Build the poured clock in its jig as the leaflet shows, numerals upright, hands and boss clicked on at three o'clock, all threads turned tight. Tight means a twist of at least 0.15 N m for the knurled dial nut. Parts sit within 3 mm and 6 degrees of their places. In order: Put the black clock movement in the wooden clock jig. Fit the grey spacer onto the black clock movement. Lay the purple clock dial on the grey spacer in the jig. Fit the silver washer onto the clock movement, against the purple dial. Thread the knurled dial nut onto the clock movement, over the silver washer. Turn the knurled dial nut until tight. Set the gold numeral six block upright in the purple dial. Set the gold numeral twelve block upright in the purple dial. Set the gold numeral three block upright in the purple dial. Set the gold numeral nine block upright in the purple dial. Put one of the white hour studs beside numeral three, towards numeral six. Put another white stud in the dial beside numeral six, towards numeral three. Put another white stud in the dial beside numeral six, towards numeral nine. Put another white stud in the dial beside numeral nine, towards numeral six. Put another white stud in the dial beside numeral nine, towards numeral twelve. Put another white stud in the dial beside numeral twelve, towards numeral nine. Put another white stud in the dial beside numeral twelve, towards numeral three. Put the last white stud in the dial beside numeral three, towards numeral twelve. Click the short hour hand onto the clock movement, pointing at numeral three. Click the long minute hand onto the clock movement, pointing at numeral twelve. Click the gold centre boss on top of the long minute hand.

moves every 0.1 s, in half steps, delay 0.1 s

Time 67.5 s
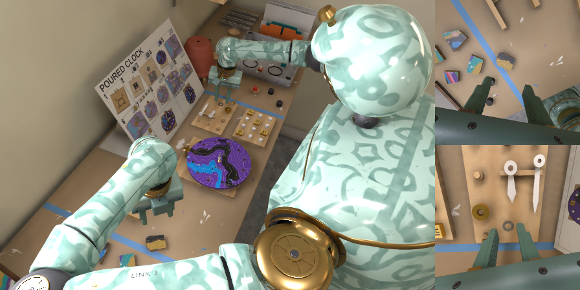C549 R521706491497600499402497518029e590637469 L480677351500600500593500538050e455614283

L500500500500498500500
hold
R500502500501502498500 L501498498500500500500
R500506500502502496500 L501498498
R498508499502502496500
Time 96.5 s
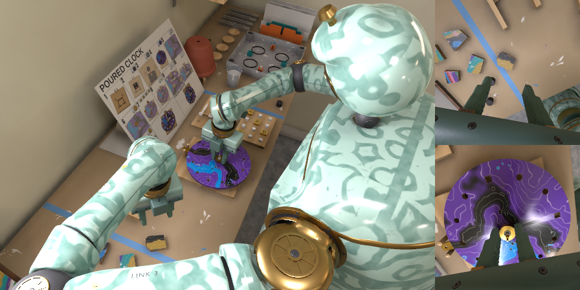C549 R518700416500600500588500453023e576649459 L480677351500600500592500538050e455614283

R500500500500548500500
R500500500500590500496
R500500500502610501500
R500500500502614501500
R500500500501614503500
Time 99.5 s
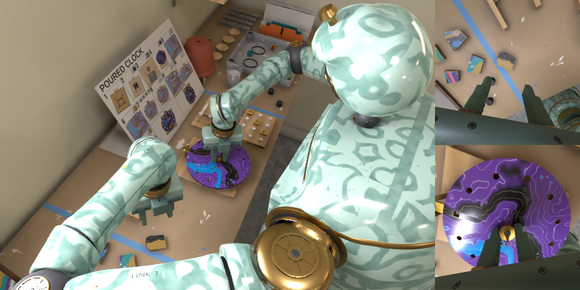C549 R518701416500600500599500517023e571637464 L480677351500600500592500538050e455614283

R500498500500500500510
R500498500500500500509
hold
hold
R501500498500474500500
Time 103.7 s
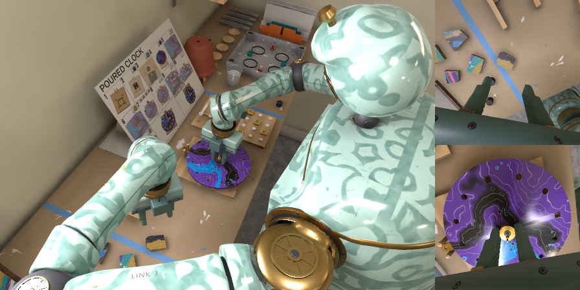C549 R518701416500600500588500452023e576649460 L480677351500600500592500538050e455614283

R502500501502602501500
R502500501499612502500e501494503
R500500500499614502500
R501500498502614501500
R501500498502614501500
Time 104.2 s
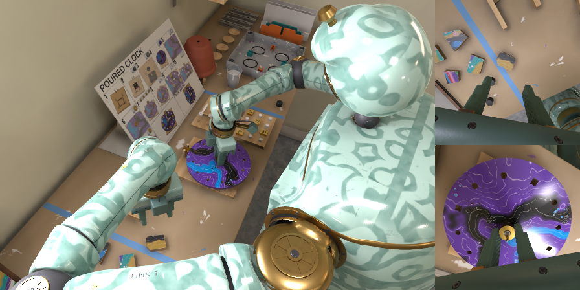C549 R518701416500600500518500402023e575647461 L480677351500600500592500538050e455614283

R501500498500614500500
R503500499500616500500
R501500498500614500500e499496502
R501500498500614500500
R501500498500614500500
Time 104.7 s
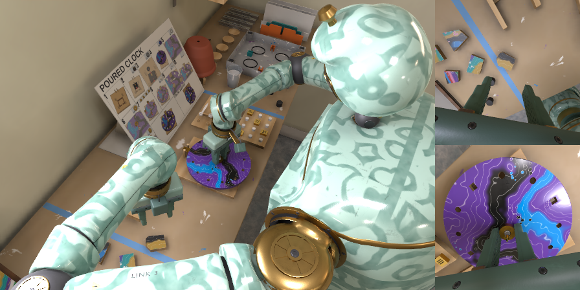C549 R518701416500600500422500438023e575644462 L480677351500600500592500538050e455614283

R501500498500612500500
R499500497500614500500
R499500497500614500500
R499500497500616500500e497496501
R499500497502616501500
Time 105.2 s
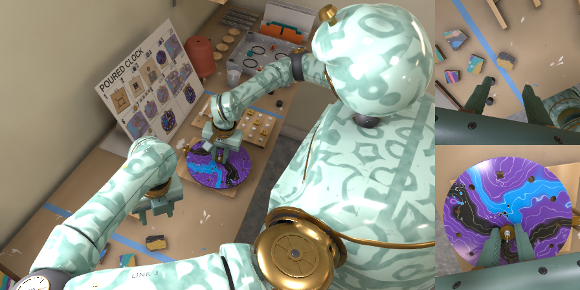C549 R518701416500600500408500539023e574642463 L480677351500600500592500538050e455614283

R499500497502614501500
R498500499499614502500
R498500499499614502500
R498500499500614500500
R498500499500614500500
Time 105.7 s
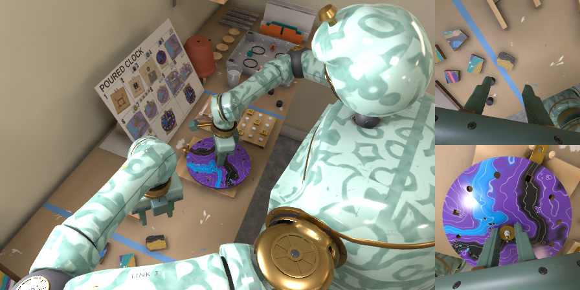C549 R518701416500600500491500600023e573639464 L480677351500600500592500538050e455614283

R498500499502616501500e498498499
R498500499502614501500
R498500499501614503500
R500500500501614503500
R500500500500590500500
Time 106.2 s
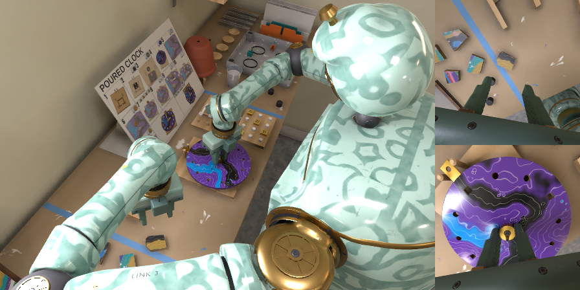C549 R518701416500600500584500555023e572638464 L480677351500600500592500538050e455613283

R500500500500544500500
hold
hold
R500498500500500500510
R500498500500500500509
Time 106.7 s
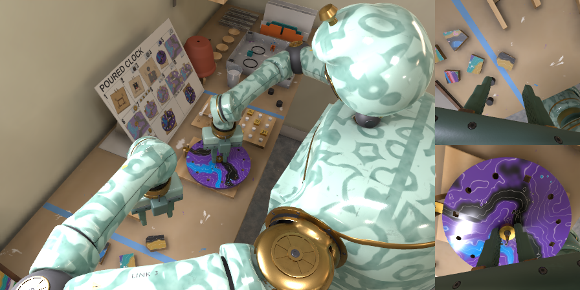C549 R518701416500600500599500517023e571637464 L480677351500600500592500538050e455614283

hold
R500500500
R500500500500490500500
R500500500500450500500
R502500501500408500500
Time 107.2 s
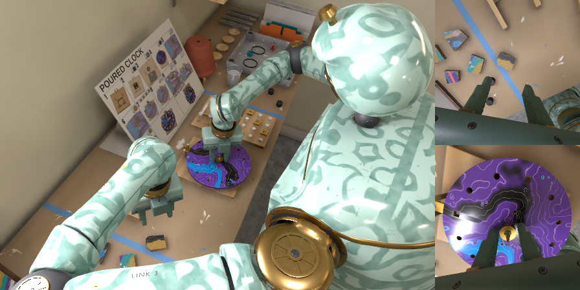C549 R518701416500600500598500520032e571637464 L480677351500600500592500538050e455613283

R503500499500388500500
R501498498500384500500e505514498
R500498500500382500500
R500500500500384500500
R500500500500382500500
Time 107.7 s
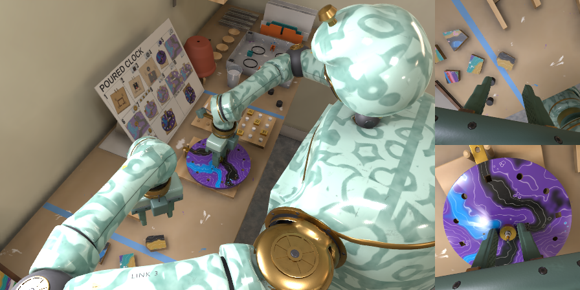C549 R518701416500600500537500593032e573639464 L480677351500600500592500538050e455614283

R501498498500384500500
R501498498501384498500
R502500501501382498500e504512495
R502500501500384500500
R502500501500382500500
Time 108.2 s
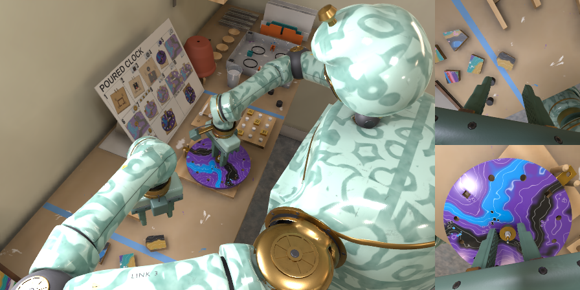C549 R518701416500600500434500575032e573641463 L480677351500600500592500538050e455614283

R501500498500382500500
R499500497498386499500
R500498500500386500500e504512495
R502498501500384500500
R502500501500384500500
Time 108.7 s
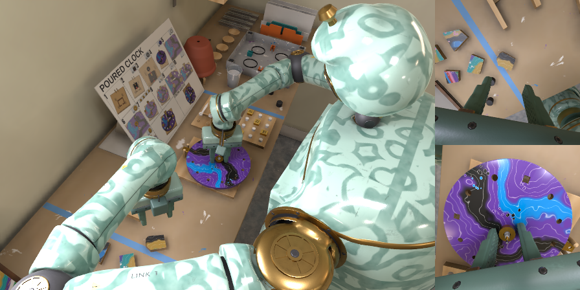C549 R518701416500600500403500475032e574643462 L480677351500600500592500538050e455614283

R500500500500384500500
R500500500500384500500
R500500500500384500500e504514495
R500500500500384500500
R501500498498382499500
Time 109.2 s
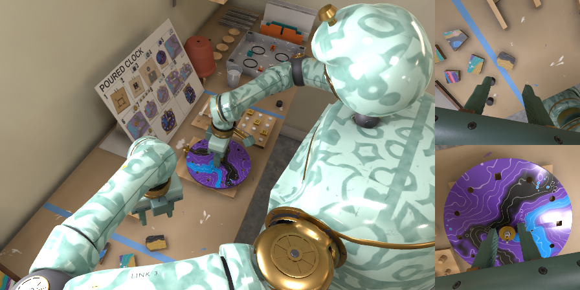C549 R518701416500600500478500402032e575646461 L480677351500600500592500538050e455614283

R500498500498384499500
R502498501500392500500
R503500499500432500500
hold
hold
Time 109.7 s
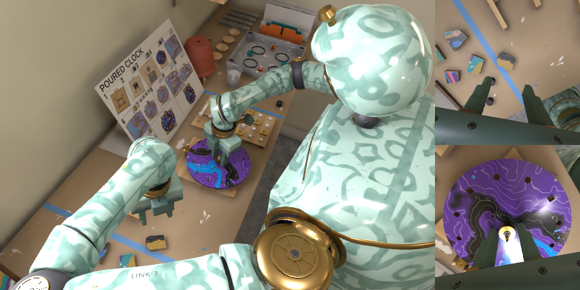C549 R518701416500600500567500426032e575648460 L480677351500600500592500538050e455614283

R500498500
hold
hold
R500500500500500500489
hold
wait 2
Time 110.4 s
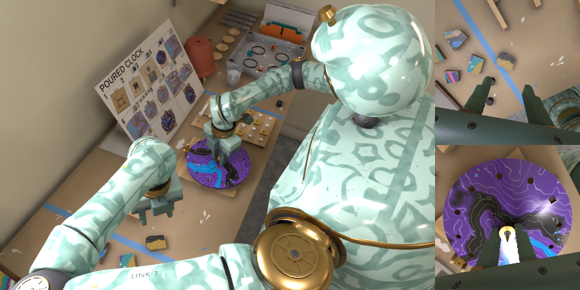C549 R518701416500600500568500427024e575648460 L480677351500600500592500538050e455614283

R501498498500526500500e503504499
R501498498500574500496
R501500498500606500500
R500500500502614501500
R500500500502616501500
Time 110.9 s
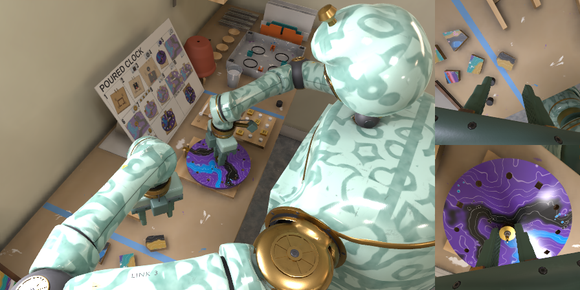C549 R518701416501600500527500404024e575647460 L480677351500600500592500538050e455614283

R500500500502618501500
R501500498502618501500e499496502
R501500498502618501500
R501500498499618502500
R501500498499618502500
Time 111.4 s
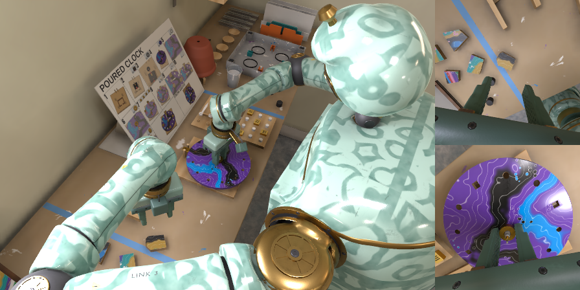C549 R518701416500600500426500433024e574645461 L480677351500600500592500538050e455614283

R501498498500618500500
R501498498500620500500
R501500498500590500500
R501498498500542500500
R501498498500512500500
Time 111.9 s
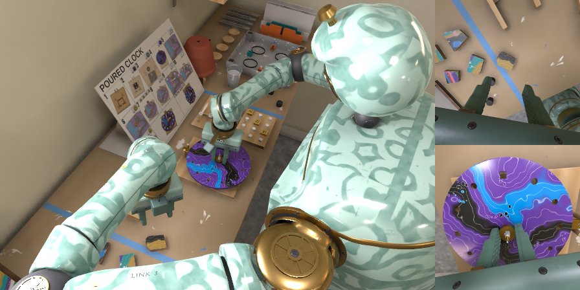C549 R518701416500600500404500529024e574642463 L480677351500600500592500538050e455614283

hold
hold
R501498498500500500490
hold
hold
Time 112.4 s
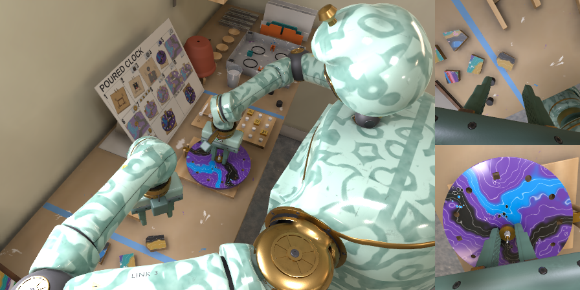C549 R518701416500600500406500535023e574642463 L480677351500600500592500538050e455614283

hold
R500500500498508499500
R500500500500522500500
R501498498500534500500
R501498498500536500500
R501498498500536500500
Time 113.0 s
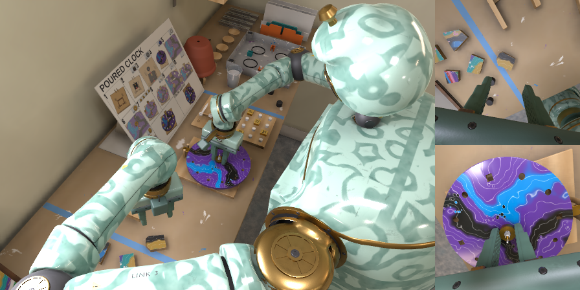C549 R518701416500600500412500548023e573641463 L480677351500600500592500538050e455614283

R501498498500538500500e503504499
R500498500500538500500
R500498500499536502500
R500498500499536502500
R501498498500536500500
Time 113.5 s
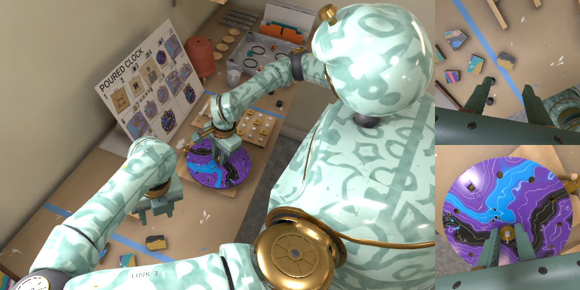C549 R518701416500600500434500575023e574642463 L480677351500600500592500538050e455614283

R501498498500536500500
R501498498500536500500
R500498500500538500500
R498498499500536500500
R498498499500536500500
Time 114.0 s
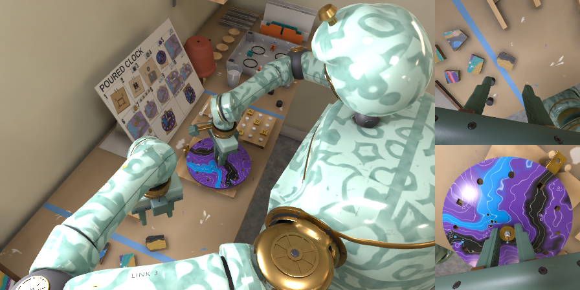C549 R518701416500600500464500593023e573641463 L480677351500600500592500538050e455614283

R501498498500536500500
R500498500499538502500
R500500500499538502500
R500498500500532500500
R498498499500522500500
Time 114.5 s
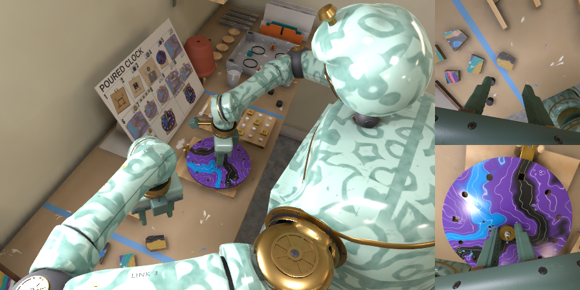C549 R518701416500600500498500600023e573640463 L480677351500600500592500538050e455614283

R498498499500516500500
R500500500500498500500
hold
hold
hold
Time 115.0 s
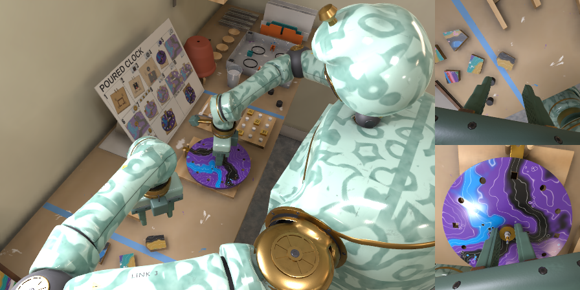C549 R518701416500600500505500600023e573640463 L480677351500600500592500538050e455614283

hold
R503498499500500500510
hold
R500498500
R500500500
hold
R500488500
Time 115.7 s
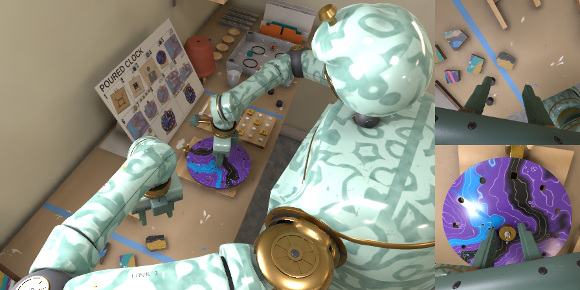C549 R518701416500600500505500600033e573639463 L480677351500600500592500538050e455614283

R500474500
R500464500
R502458501500500500497
R513458527500506500500
R528464559500510500500
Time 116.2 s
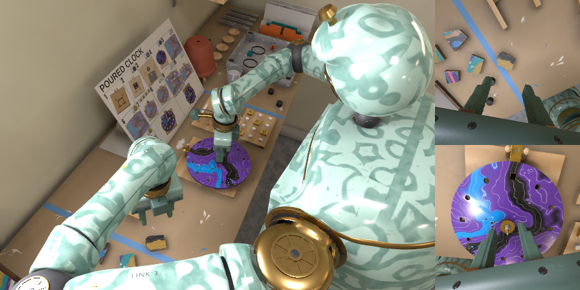C549 R518694416500600500505500600030e572635465 L480677351500600500592500538050e455614283

R539476583500514500500
R545486594501516498500
R547494600501516498500
R547498600501516498500
R547504602500518500500
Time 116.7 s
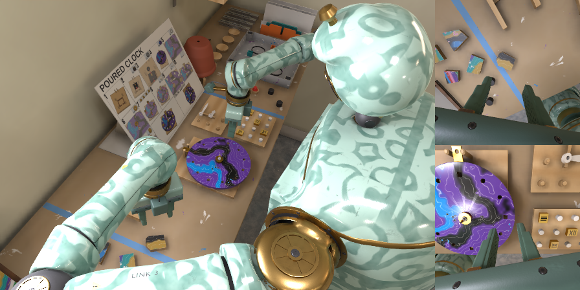C549 R528688438500600500518500598030e592627472 L480677351500600500592500538050e455614283

R549510602500518500500
R547514600503516499500
R546520597503516499500
R545532594502516501500
R543542589500516500500
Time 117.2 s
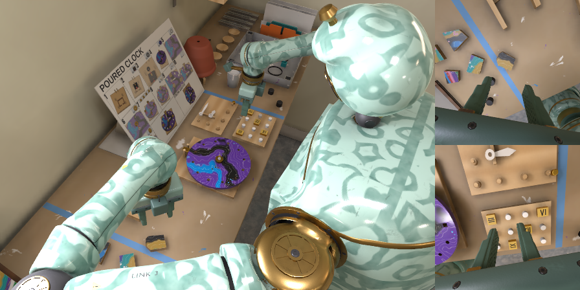C549 R541691465500600500533500594030e612623472 L480677351500600500592500538050e455614283

R532548565501512498500
R518548535502508501500
R507532514502504501500
R503512503
hold
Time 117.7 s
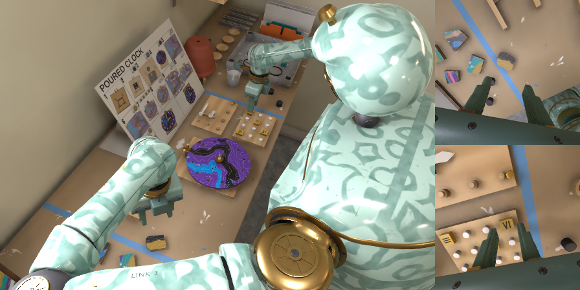C549 R548703480500600500542500591030e616625471 L480677351500600500592500538050e455614283

hold
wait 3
R498498499
hold
hold
R499500497
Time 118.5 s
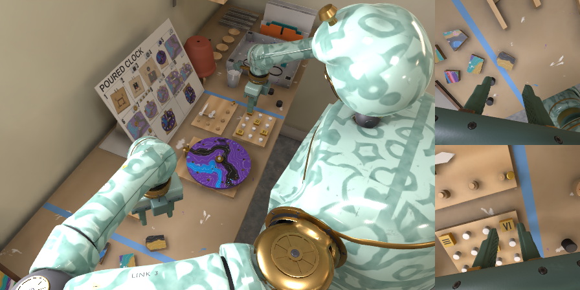C549 R548703480500600500542500591030e616625471 L480677351500600500592500538050e455614283

hold
R501504498
R500514500500496500500
R500524500500494500500
R502526501
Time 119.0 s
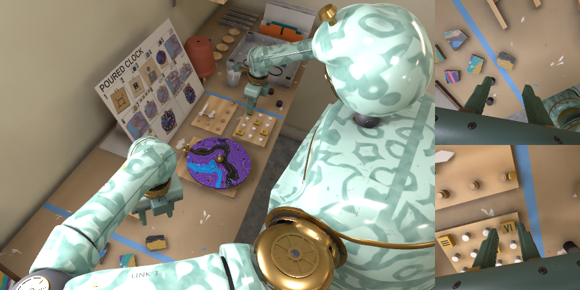C549 R547705480500600500541500591030e615625471 L480677351500600500592500538050e455614283

R503520499
hold
hold
R500498500500500500486
hold
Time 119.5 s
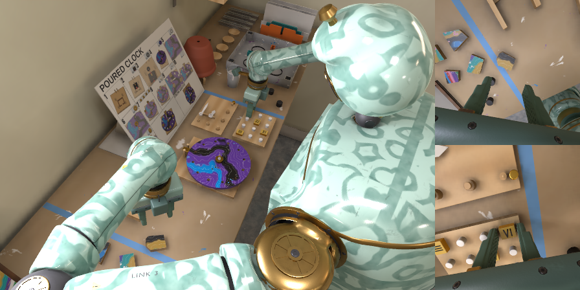C549 R548709480500600500540500592028e615627471 L480677351500600500592500538050e455614283

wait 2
R501498498500500500492
R501488498
R499474497
R497456486
R495438465
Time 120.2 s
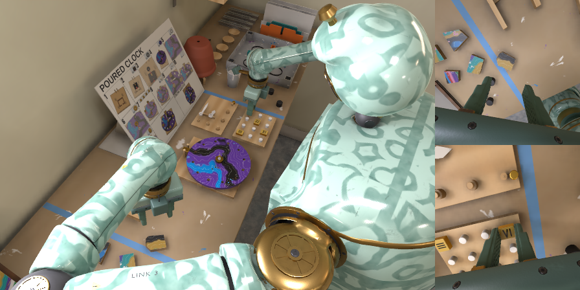C549 R548706480500600500540500592023e615626471 L480677351500600500592500538050e455614283

R492438440500500500500
R487448421
R486462408
R485472401
R483480400
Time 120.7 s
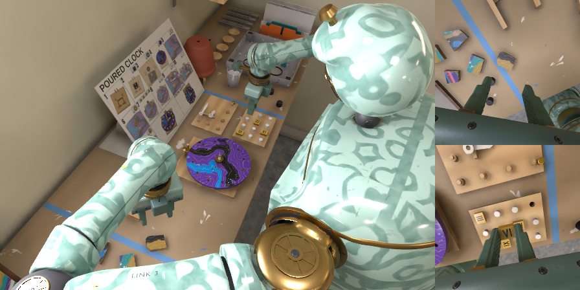C549 R545692463500600501540499592023e616623471 L480677351500600500592500538050e455614283

R484486398
R484492396
R484496396499498502500
R484502398
R486508399
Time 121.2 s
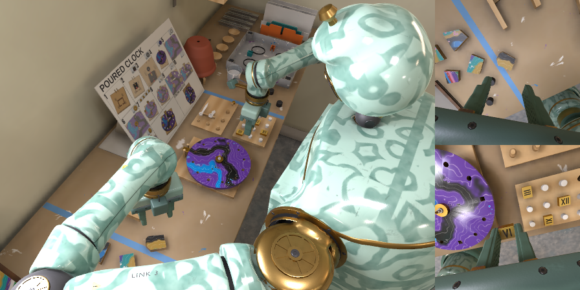C549 R540689435500600501539499592023e602627472 L480677351500600500592500538050e455614283

R487518401
R486526403
R489532426
R494534456
R499524482
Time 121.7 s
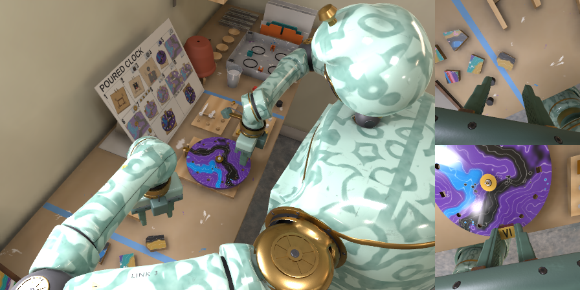C549 R536695410500600501539499592023e581637467 L480677351500600500592500538050e455613283

R502510494
hold
R500498500
hold
hold
hold
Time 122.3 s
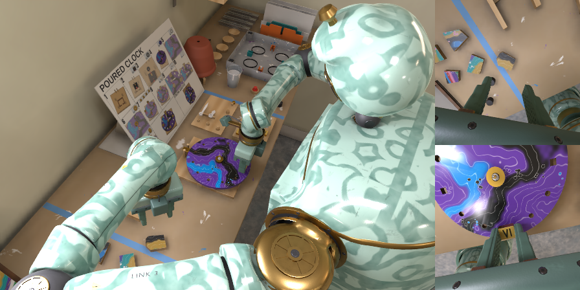C549 R536698408500600500539500592023e580639466 L480677351500600500592500538050e455614283

R501500503
hold
hold
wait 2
R502504501500498500500
R502508501
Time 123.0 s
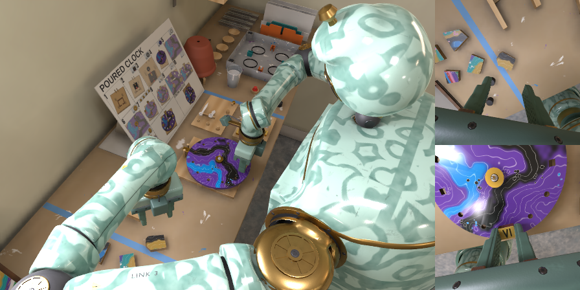C549 R536698408500600500539500592023e580639466 L480677351500600500592500538050e455614283

R502510501
R503510499
R500498500
hold
hold
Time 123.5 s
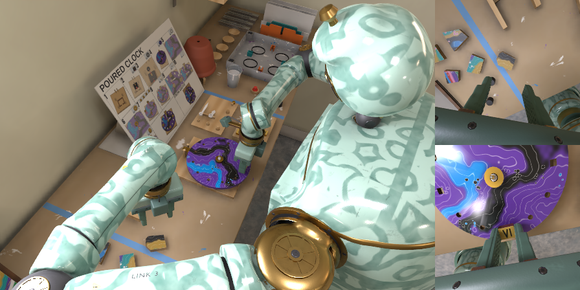C549 R536699409500600500538500592023e581640466 L480677351500600500592500538050e455614283

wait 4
R501500498
hold
R501500498
hold
R503500499
hold
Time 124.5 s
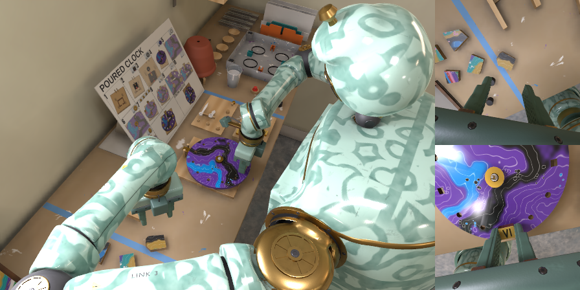C549 R536699408500600500538500592023e580640466 L480677351500600500592500538050e455614283

hold
R502500501
hold
R502500501
R501500503
R499502502
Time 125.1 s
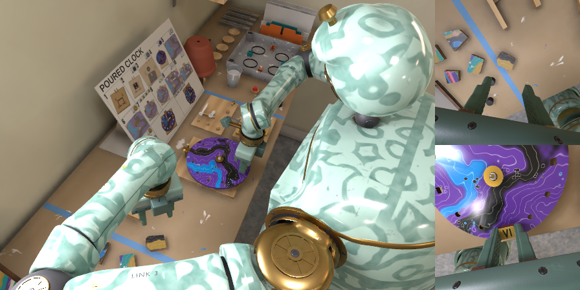C549 R537699408500600500538500592023e581640466 L480677351500600500592500538050e455614283

hold
hold
R498500499
hold
R498500499
hold
R498500499
hold
R500500500
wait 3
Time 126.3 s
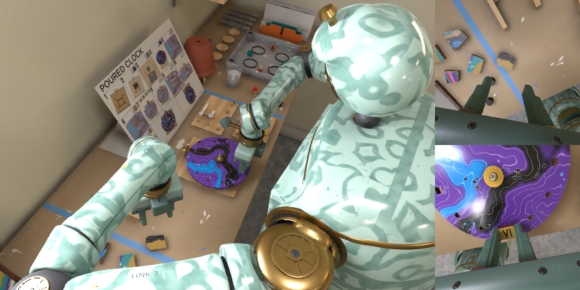C549 R536700408500600500538500592023e581640466 L480677351500600500592500538050e455614283

R502502501
R502506501
R500508500
R501506498
hold
R500500500
hold
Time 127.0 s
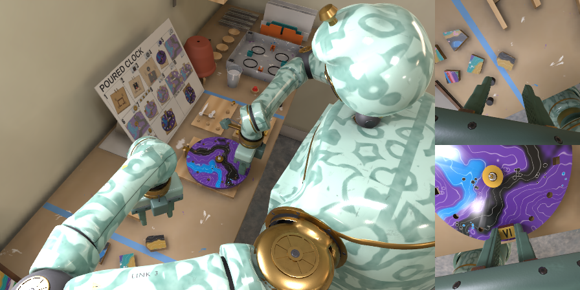C549 R536701409500600500538500592023e581641465 L480677351500600500592500538050e455614283

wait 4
R501500498500500500510
R501500498500500500507
hold
hold
R500492500
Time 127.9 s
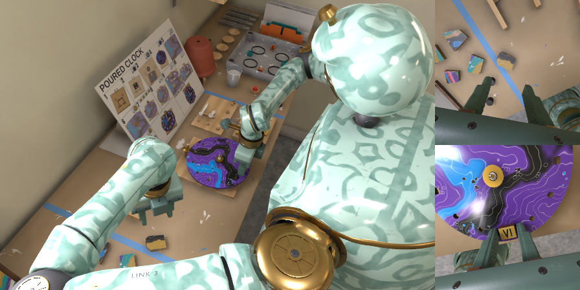C549 R536701408500600500538500592030e581641465 L480677351500600500592500538050e455614283

R500480500
R504470517
R514468549
R523474581500502500500
R529484598
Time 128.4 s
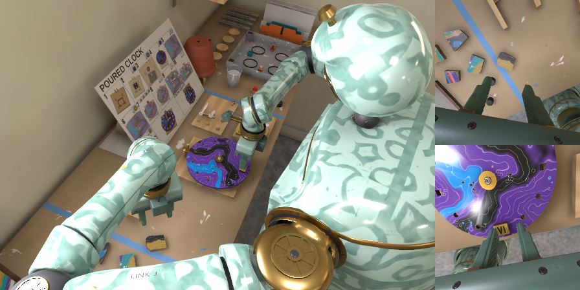C549 R537696413500600500538500592030e585636468 L480677351500600500592500538050e455614283

R531492608501502498500
R530498610501504498500
R529504607
R531508608500502500500
R531514608500502500500
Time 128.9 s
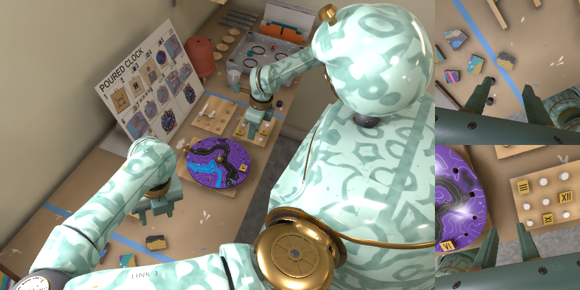C549 R545694442500600500541500591030e610626472 L480677351500600500592500538050e455614283

R528522605
R523532590502502501500
R517540559
R509534530
R505518509
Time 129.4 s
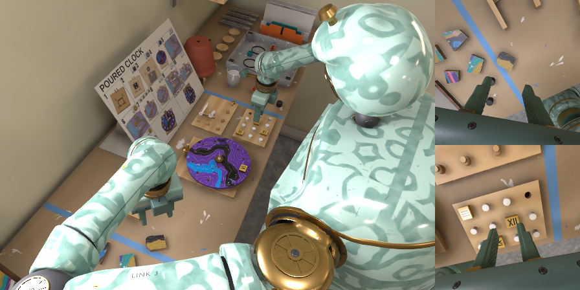C549 R552701466500600499542501591030e621623470 L480677351500600500592500538050e455614283

R502504501
hold
hold
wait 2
R499498497
hold
